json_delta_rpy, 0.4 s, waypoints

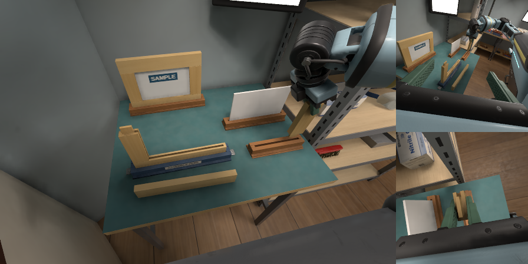R 488 -418 183, 0 -49 -87, -100 0 0, 18. L 347 302 393, 33 -91 -25, -94 -34 -1, 110. Base. Head -12 49. Camera 187 -16 513, 64 -13 -76, -21 -98 0

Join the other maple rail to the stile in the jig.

{"right": {"position": {"x": 5.2, "y": 43.2, "z": 15.8}, "rotation": {"roll": -0.1, "pitch": 0.1, "yaw": 24.9}, "grip": 0.00}, "left": {"position": {"x": 0.0, "y": 0.0, "z": 0.3}}, "base": {"forward": 0.0, "left": -0.1, "turn_left": 0.0}}
